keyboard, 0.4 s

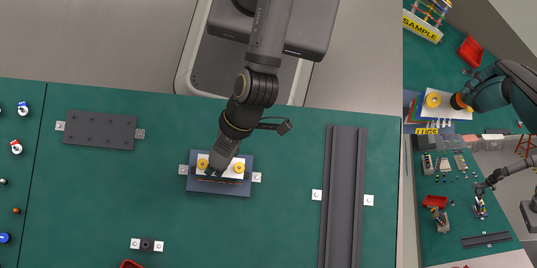R 28 1202 193, -2 100 -5, -58 -6 -81, 0, tips 13 39 101, 18 44 103, 3 44 103. Base. Camera 1344, -1 98 21, 100 1 0

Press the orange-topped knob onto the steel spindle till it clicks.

> d1 r15 s1 thumb -1 -5 2 index 0 2 1 middle 0 2 1
